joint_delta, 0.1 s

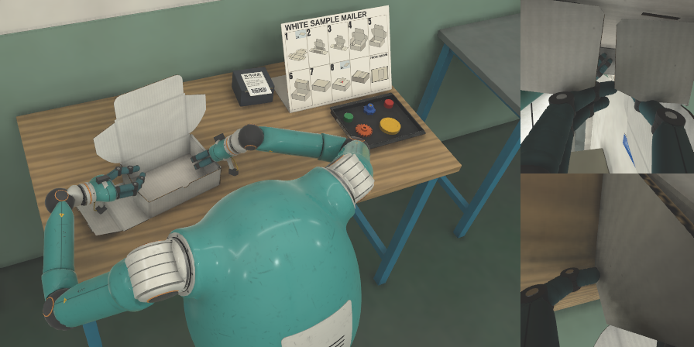R joints 45 52 -40 118 -141 62 144, 513 -126 824, 55 36 -76, -25 93 27, 15, tips 0 -17 129, 12 16 131, -12 16 131. L joints 37 37 -15 89 -67 66 19, 489 85 884, 8 -97 -21, 99 9 -6, 21, tips 0 38 152, 12 4 140, -12 -4 145. Torso joints 451. Base. Camera -516 472 2123, 52 -42 -75, -54 -83 10

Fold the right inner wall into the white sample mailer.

R478492498498457473500501t500499500i500501499m500500500 L499494498484502505496504t500503500i500499501m500500500 T499 B500500500
